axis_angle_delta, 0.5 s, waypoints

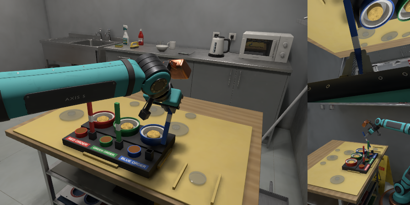R 481 -216 213, 68 -8 -73, 11 99 0, 15. Camera -148 -383 527, 86 31 -41, 35 -94 2

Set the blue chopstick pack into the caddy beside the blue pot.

position: -8.5 4.7 1.6; rotation: -0.11 -0.99 0.00 23.0; gripper: 1.3
